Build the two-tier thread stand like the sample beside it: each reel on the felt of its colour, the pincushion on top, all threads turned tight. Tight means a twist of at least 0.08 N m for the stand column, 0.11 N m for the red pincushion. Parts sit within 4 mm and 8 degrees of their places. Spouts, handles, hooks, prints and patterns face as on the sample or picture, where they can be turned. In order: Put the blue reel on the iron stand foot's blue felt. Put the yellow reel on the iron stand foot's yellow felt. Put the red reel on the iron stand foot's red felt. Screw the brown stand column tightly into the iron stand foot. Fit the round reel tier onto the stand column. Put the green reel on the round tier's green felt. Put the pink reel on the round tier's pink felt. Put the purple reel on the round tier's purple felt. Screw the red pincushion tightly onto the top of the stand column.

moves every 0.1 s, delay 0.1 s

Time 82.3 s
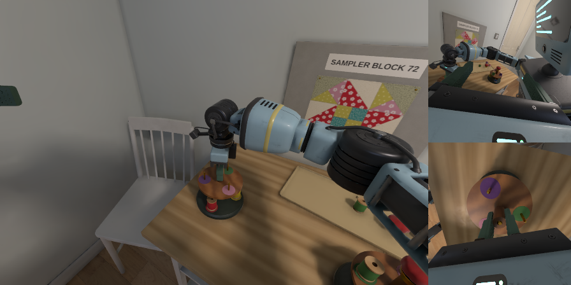C534 R500604362500600500514500599023e562549316 L445514285598508516517487402110e369575243

R500505500
R500502500
hold
hold
R500500500500500500515
hold
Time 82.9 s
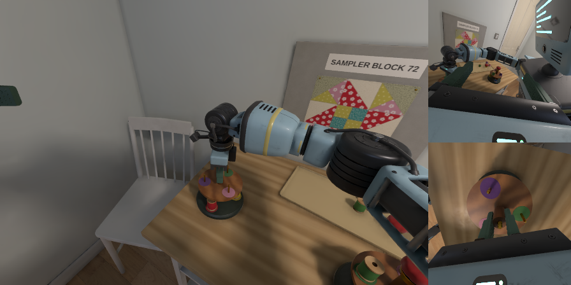C534 R500607362500600500514500599023e562551316 L445514285598508516517487402110e369575243

hold
hold
hold
hold
R500492500500500500510
R502483499500501500500
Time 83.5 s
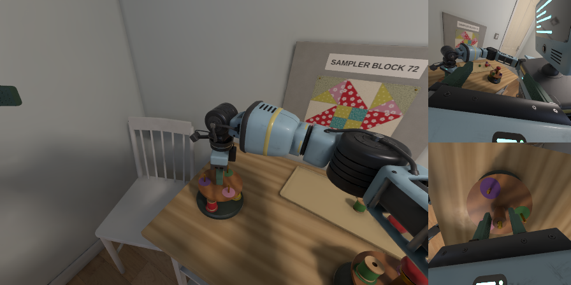C534 R500607362500600500514500599038e562551316 L445514285598508516517487402110e369575243

R513478498501506501500e516486500
R527480497501512503500
R540485496501517504500
R548493495501520504500
R551498495501521504500
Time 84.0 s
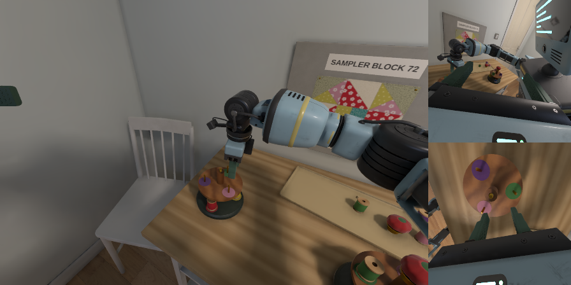C534 R513597360496600502533499594048e575546314 L445514285598507516517487402110e369575243

R552501495501522504500
R552503495502524504500
R551505495503525504500
R551506496503525503500
R552506496503526503500
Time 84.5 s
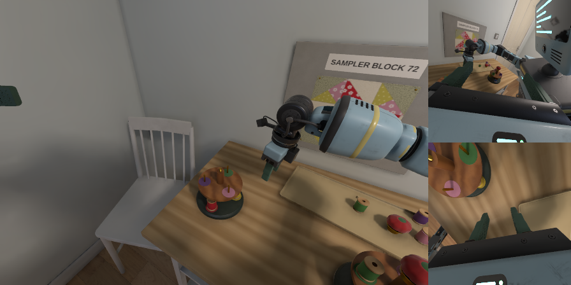C534 R542598358491599510570500571048e603548304 L445514285598507516517487402110e369575243

R552506496504526503500e537500470
R552506496504526503500e535498468
R552506496505526502500
R553507496505526501500
R553507496505525501500
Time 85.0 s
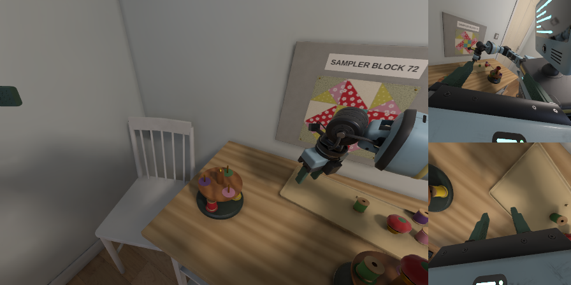C534 R570602356494597522596500529048e623548288 L445514285598508516517487402110e369575243

R553508495504525501500
R553508496505524500500
R553509496505523499500
R552511495504522499500
R551514495504521499500
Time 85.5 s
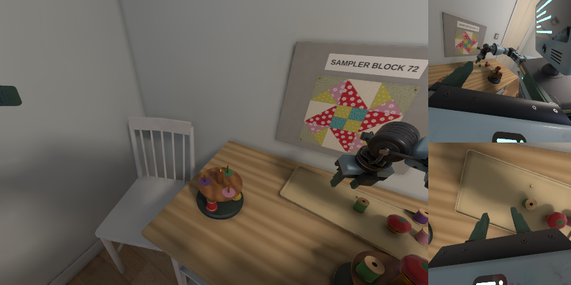C534 R599606354505595531599500484048e634549271 L445514285598508516517487402110e369575243

R544516496503518499500
R535517497502514499500
R522516498502510499500
R511513498501506499500
R504507499
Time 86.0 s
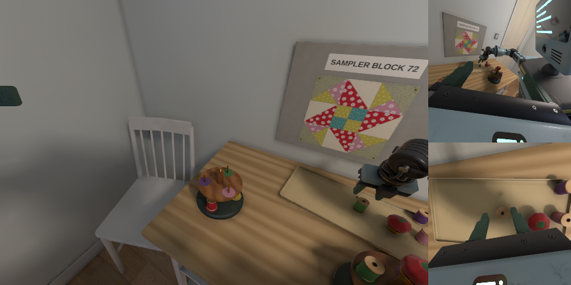C534 R618615352515593533590500457048e638549264 L445514285598508516517487402110e369575243

hold
hold
hold
R500507501
R500515501501500500500
R500520500
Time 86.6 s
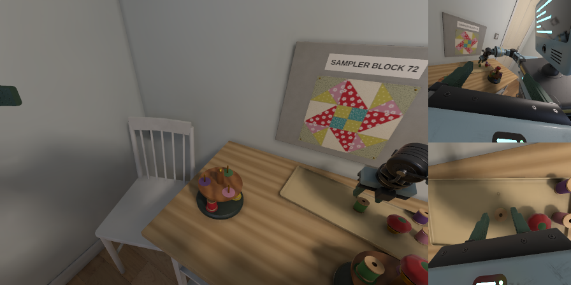C534 R619618352516593533590499456048e638549264 L445514285598508516517487402110e369575243

R500521500
R500518500
R500513501
R500507500
hold
